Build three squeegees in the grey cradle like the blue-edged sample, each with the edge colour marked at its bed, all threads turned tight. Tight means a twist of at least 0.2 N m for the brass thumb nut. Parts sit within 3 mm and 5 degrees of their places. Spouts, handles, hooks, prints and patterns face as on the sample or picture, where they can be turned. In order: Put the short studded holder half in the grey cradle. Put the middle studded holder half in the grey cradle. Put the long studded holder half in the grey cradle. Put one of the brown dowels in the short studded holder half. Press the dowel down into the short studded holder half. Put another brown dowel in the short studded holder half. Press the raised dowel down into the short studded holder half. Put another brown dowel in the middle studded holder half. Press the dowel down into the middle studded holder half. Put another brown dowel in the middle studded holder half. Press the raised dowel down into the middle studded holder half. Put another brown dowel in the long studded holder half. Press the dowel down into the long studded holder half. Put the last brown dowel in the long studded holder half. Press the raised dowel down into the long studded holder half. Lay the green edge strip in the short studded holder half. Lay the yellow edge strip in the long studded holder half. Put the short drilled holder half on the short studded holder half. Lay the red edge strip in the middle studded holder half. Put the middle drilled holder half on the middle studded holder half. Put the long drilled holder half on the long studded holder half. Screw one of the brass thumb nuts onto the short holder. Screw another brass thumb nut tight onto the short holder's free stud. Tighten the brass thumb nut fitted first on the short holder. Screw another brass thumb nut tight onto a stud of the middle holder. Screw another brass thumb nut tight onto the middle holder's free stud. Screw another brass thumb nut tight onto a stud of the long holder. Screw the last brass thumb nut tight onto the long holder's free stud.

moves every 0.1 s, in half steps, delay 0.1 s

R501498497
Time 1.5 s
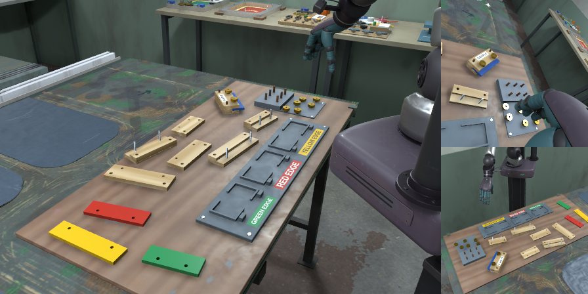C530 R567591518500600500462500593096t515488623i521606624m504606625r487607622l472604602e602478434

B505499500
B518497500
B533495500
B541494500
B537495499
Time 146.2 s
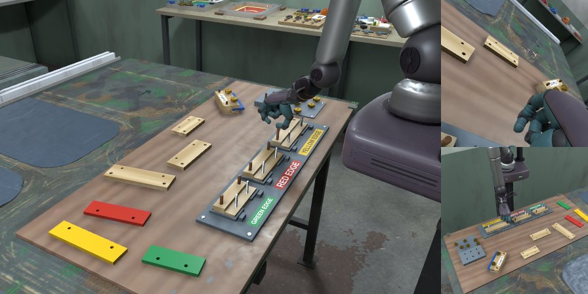C530 R538638512495599511425489565008t518530606i518564608m506544574r490541566l478539559e575503490

R502516499
R502518499t500498502
R502518499
R502520499t500496504
R504522498t500494505
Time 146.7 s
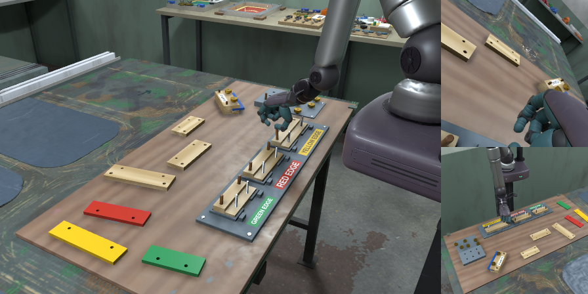C530 R537640512495599511425489565005t517534603i518564608m506544574r490541566l478539559e575504492

R504522498
Rt500491507
Rt500490508
Rt501489509
Rt501487510
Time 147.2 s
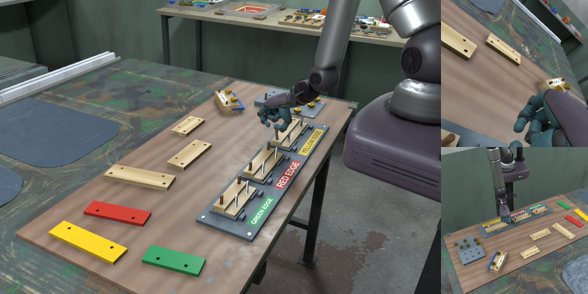C530 R537640512495599511425489565003t517535602i518564608m506544574r490541566l478539559e574505492

Rt501486510
Rt501485510
Rt501485510
R505526496t501485510
R504526498t501489506
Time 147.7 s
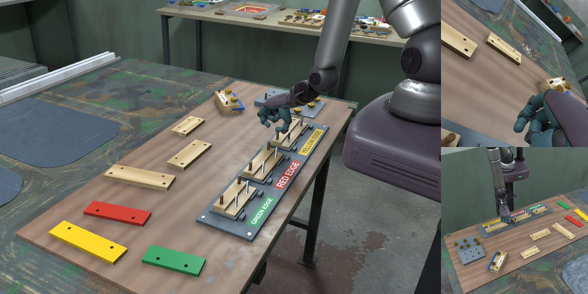C530 R537641512495599511425490565010t518528607i518564608m506544574r490541566l478539559e574505492

R504528498t501491504
R504532498t501492504
R504534498
R504538498t501493505
R504540498
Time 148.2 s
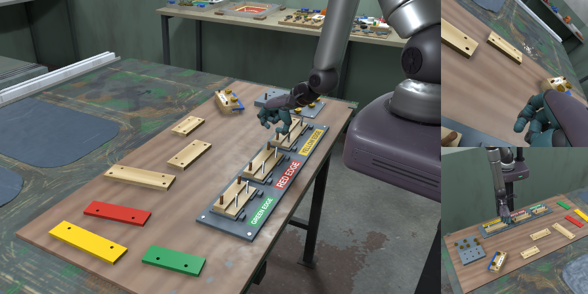C530 R537642512496599511425490565010t517529604i518564608m506544574r490541566l478539559e573506493

Rt501493506
R503532501t501493507
R501524502
R501518502t502493508
R501512502
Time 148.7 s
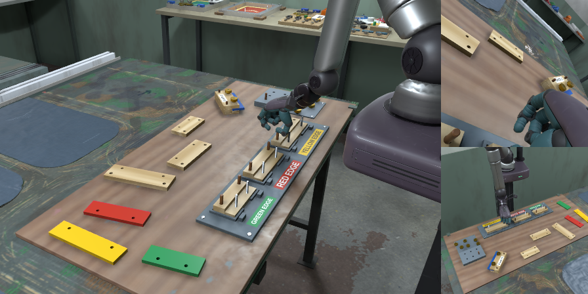C530 R538643511496599510425490565008t517530600i518564608m506544574r490541566l478539559e573507494

R501506502t502493507
R500500500t502494506
R502496499
R503492497t501496503
R503490497t501497502
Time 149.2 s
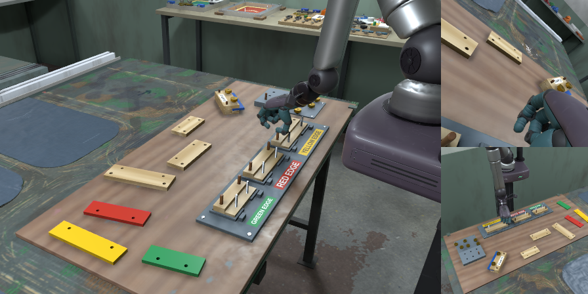C530 R537642512496599511425490565011t518527605i518564608m506544574r490541566l478539559e574506493

R506486498
R510484498t500501501
R519486494t499504501
R523490493t499505500
R518496492
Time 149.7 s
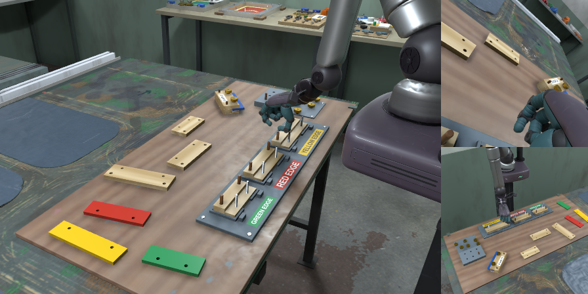C530 R539639511495599511425489565011t518527607i518564608m506544574r490541566l478539559e575504492

R511498495
hold
hold
R502486514
R503476533
R503472570500504500500
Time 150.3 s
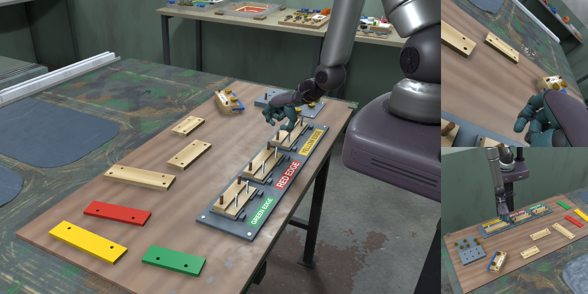C530 R541639511495599511425489565009t518530606i518564608m506544574r490541566l478539559e577503491

R505480604498508501500
R504488633496512502500
R505494646496516500500
R506496649496518500500
R506496649496518500500
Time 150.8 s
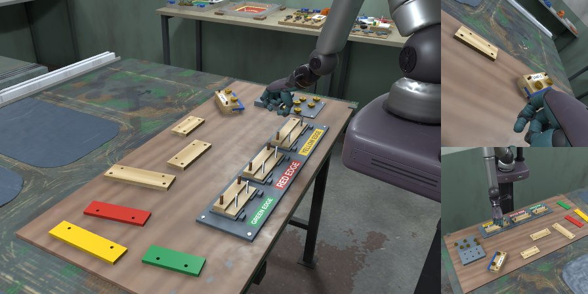C530 R541635531495599509428490569009t518530606i518564608m506544574r490541566l478539559e584502492

R506496649498518501500
R506498649498518501500
R504498650498520501500
R504498650496518502500
R504504648496518502500
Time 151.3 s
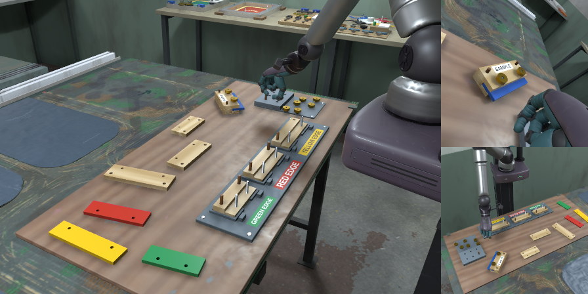C530 R541635562497600507438492578009t518530606i518564608m506544574r490541566l478539559e592512500

R507514640498516501500
R504536613
R504554581
R501562545
R502554521
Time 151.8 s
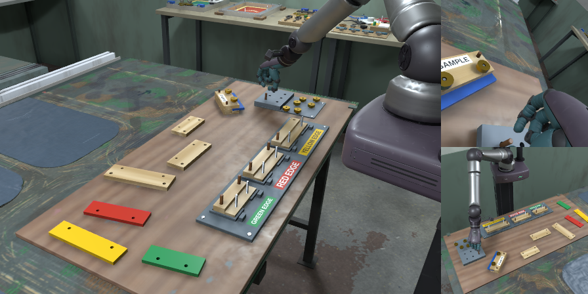C530 R541640587497600505445494583009t518530606i518564608m506544574r490541566l478539559e597530509

R500534506
R500516500
hold
hold
hold
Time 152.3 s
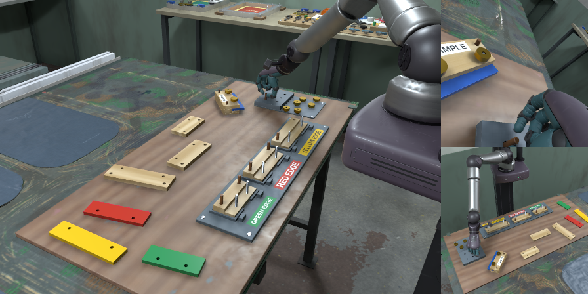C530 R541647590497600505445494583009t518530606i518564608m506544574r490541566l478539559e597538511

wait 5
Rt500503500i500495500
hold
Rt500503500i500495500
R498498496t500503500i501495500
Ri501495500
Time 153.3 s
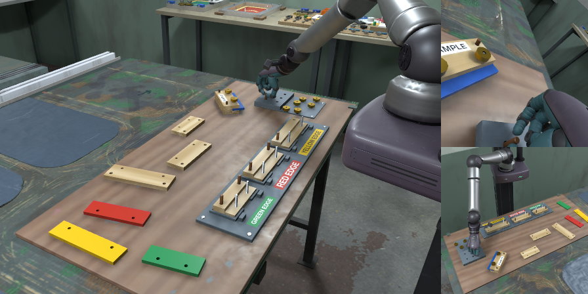C530 R541647590497600506445494583004t518533606i518559608m506544574r490541566l478539559e596538511

Rt500503500i501495500
Rt500503500i500495499
Rt500500499i500498498
Rt500502498i500497497m500500498r500500498l501500498
Rt501505496i501495496m500500497r500500497
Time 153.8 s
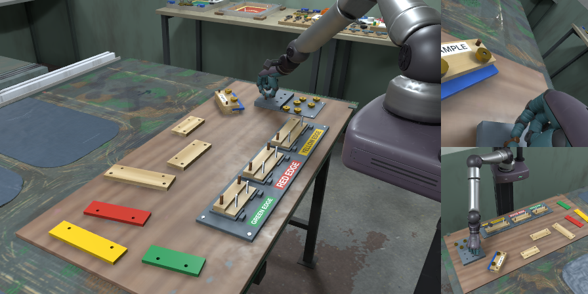C530 R541647590497600506445494583000t518535607i519554608m506544574r490541566l478539559e596537511

R501486497t501505497m500500497l501501497
R501466497t501506498i501494498m500500497r500500497
R503436492500498500500m500500497r500500497l501500498
R507408480500494500500m500500497l500500498
R515406457500482500500m500500497r500500497l500500498
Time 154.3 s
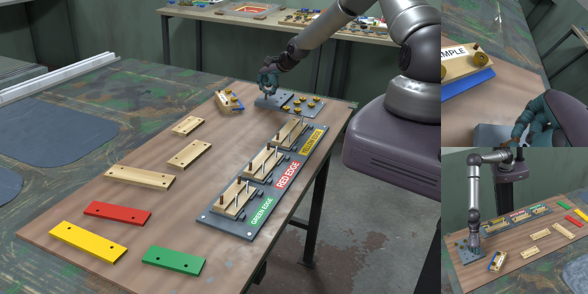C530 R541643590497600506445493583000t518535606i519554608m506544569r490541561l479540556e597534510

R526428426498468501500
R535460403498456501500m500500497r500501497l500501498
R539482391498450501500
R538492384501448502500m500500497l500501498
R537494382501448502500m500501498r499501498
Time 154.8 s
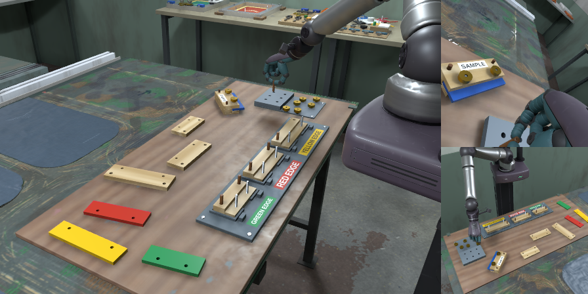C530 R546631577496600504429494570000t518535606i519554608m506544565r490541558l479541553e616526505

R537496382501448502500
R539498382501446502500
R538508384500450500500
R537526391498458501500
R527542410498470501500
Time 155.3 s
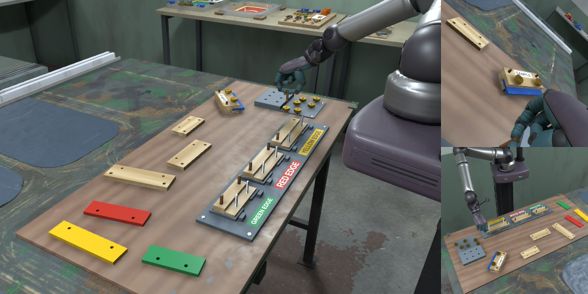C530 R554631554494600503409494541000t518535606i519554608m506545563r490542556l478541551e641534496

R518550440
R508544466
R503528486
hold
hold
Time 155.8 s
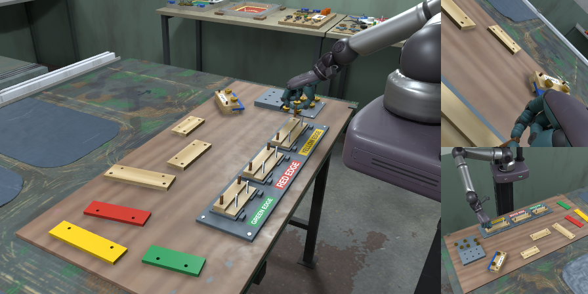C530 R558639542494600502405493529000t518535606i519554608m506545563r490542556l478541551e649541493

hold
hold
R501500497501500502500
R501502497502500504500
R501504497502500506500
R501506497
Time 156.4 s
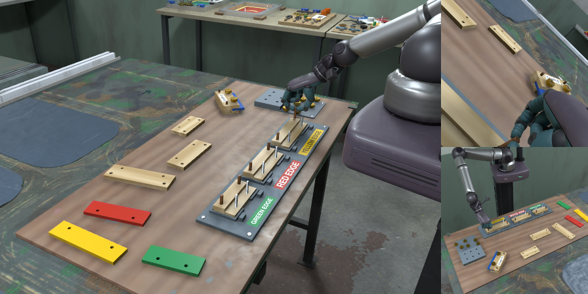C530 R558640542493600502405492529000t518535606i519554608m506545563r490542556l478541551e650542493

hold
R499506498
R497506499
R499508498
R499506498
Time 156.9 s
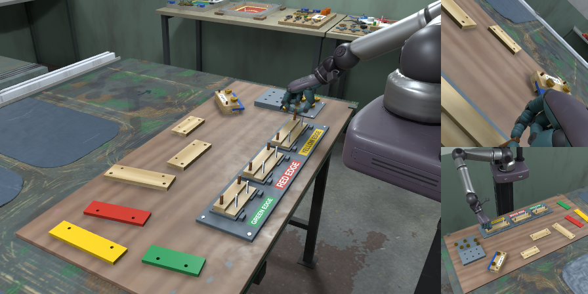C530 R558641542491600503405491529000t518535606i519554608m506545563r490542556l478541551e651545492

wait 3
Rt500503499i500497499
Rt500501500i500499500
Rt500498500i500502500
Rt500495500i499504500
Rt500492500i499510499m500499503r500499502l500499502
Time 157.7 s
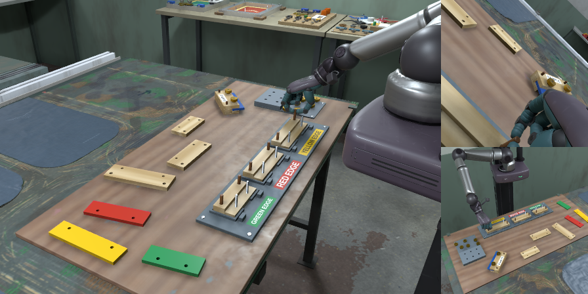C530 R558642542491600503405491529000t518535606i519554608m506545563r490542556l478541551e651545493

R500498500t500494501m500500506r501497503l500499504
Rt500500501m500500506r500499506l500499503
R499496498t500502500i500501500m500500506l501499505
Rm500499505r500499503
Rm500499504r500500502l501499504
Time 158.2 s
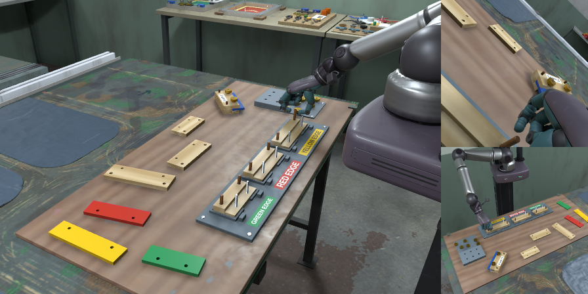C530 R558642542491600503405491529010t518529607i518564607m506544570r490540562l478540555e651546493

R500486496m500500502r500500502l500500502
R501470497m500500501r500500502
R494464500r500500502
R480474504
R474490505r500501501
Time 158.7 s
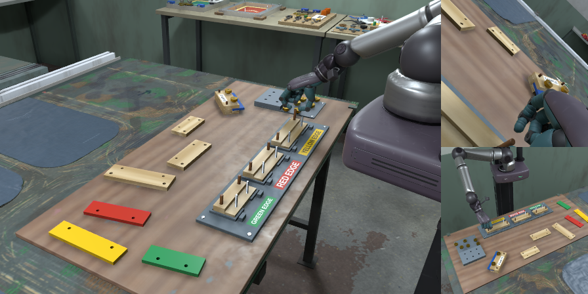C530 R558638542491600503405491529009t518530606i518564608m506543574r490539565l478539559e651543492

R480502504
R490510502
R496512500
R497512499
R497514499
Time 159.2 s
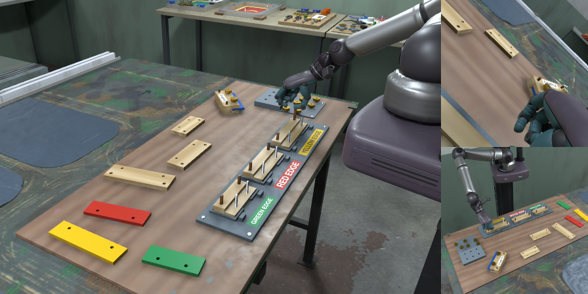C530 R555638543491600502405491529008t518530606i518564608m506543574r490540566l478539559e648543494

R497516499
R499520498t500499502
R499520498t500498503
R501524497t500496504
R501522497t500494505
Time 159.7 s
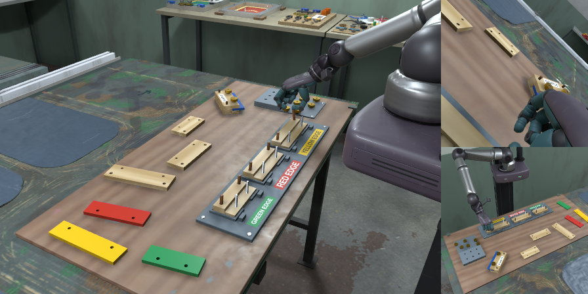C530 R554640544491600503405491529004t517534603i518564608m506543574r490540566l478539559e647543495

Rt500492506
Rt500491507
Rt500490508
Rt500489509
Rt500488509
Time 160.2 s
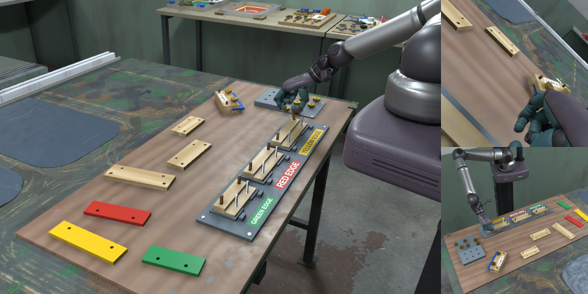C530 R554640544491600503405491529003t517535602i518564608m506543574r490540566l478539559e647544495

R500520496t500487509
R500524496t500486509
R502526495t500485509
R502532495
R504538494t501485509
R504542494e509540501
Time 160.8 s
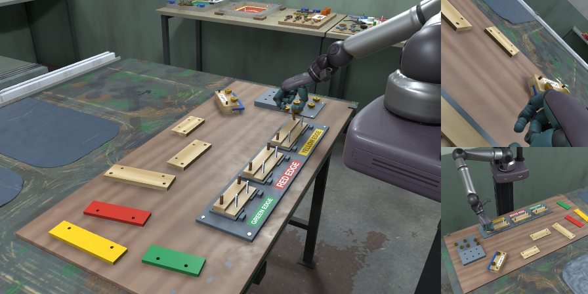C530 R554640544492600503405491529005t517533603i518564608m506543574r490540566l478539559e646543496

R504546494t501484509
Rt501484509
Rt501483510
R502536495
R502528495t501482509
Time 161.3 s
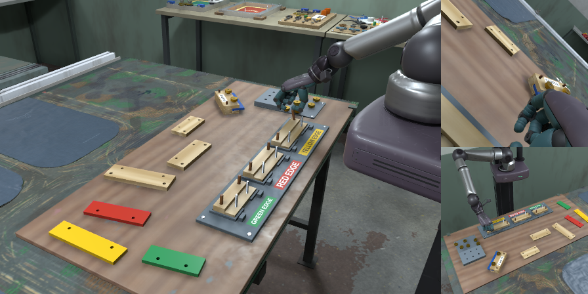C530 R554641544492600503405491529005t517534600i518564608m506543574r490540566l478539559e647545496

R502522495t501482509
R504516494t501482508
R504510494t501485506
R500496496
R503492497t501498500
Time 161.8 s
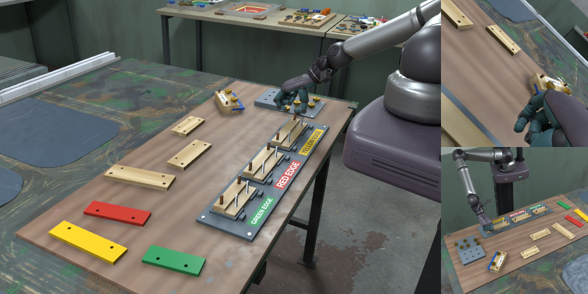C530 R554641544492600502405492529017t518522606i518564608m506543574r490540566l478539559e647545495

R506488498t501501499
R515488500t500503498
R522490501t499509498
R522494500t499509499
R513496499
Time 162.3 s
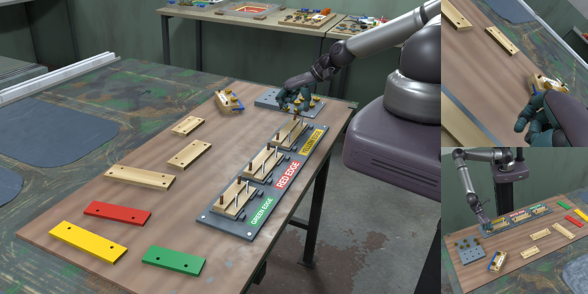C530 R556639544491600503405491529015t518523605i518564608m506543574r490540566l478539559e649545494

hold
hold
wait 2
R499500498
R490504496
R482508494
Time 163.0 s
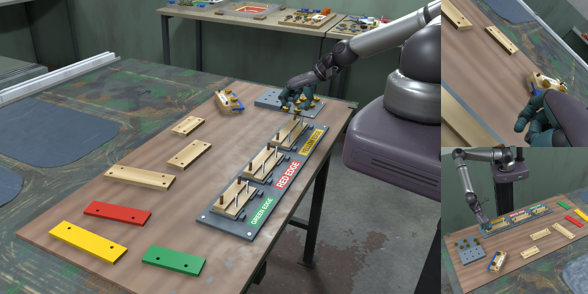C530 R558639544491600503405491529009t518530605i518564608m506543574r490540566l478539559e651545493

R482512494
R490514496
R496514495
R498514494
R498514494
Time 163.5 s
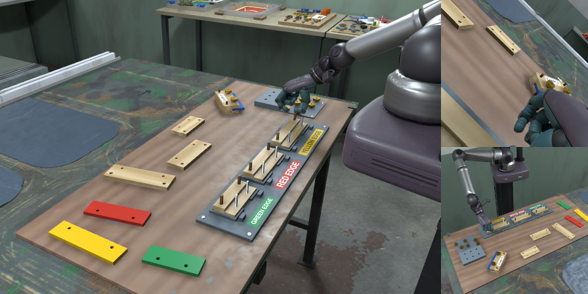C530 R556641543491600502405491529008t518530605i518564608m506543574r490540566l478539559e649546494

R498516494t500500501
hold
Rt501499503
R499506498t501498504
R499500498t501497505
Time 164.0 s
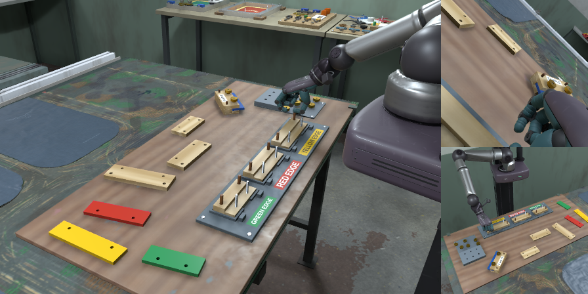C530 R555642543491600503405491529005t517533602i518564608m506543574r490540566l478539559e648546495

R500494500t501496505
R502490499t501495506
R504486498t501494505
R506484498t501495504
R514486498
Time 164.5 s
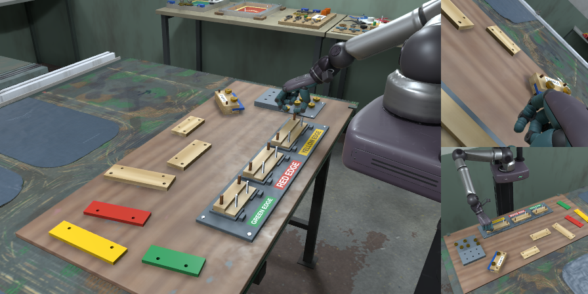C530 R555641543492600502405491529009t518529608i518564608m506543574r490540566l478539559e648545495

R522488500t500501499
Rt499502497
R513496499t499503497
hold
hold
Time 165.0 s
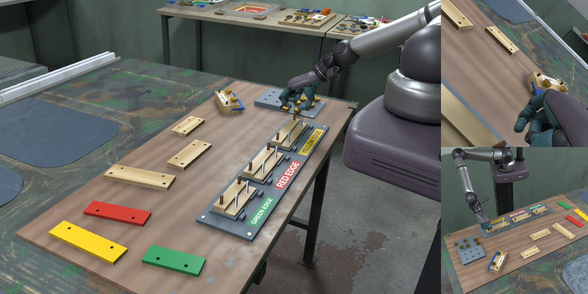C530 R559639544491600503405491529009t518530607i518564608m506543574r490540566l478539559e651545492

hold
R498484496t500499500i500501500
R497468493
R490452480
R483446470
R480456463
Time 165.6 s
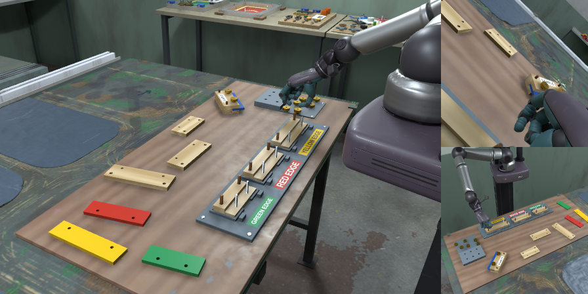C530 R558635543491600503405491529009t517529606i518565608m506543574r490540566l478539559e651542491

R481472465
R487488473
hold
hold
hold
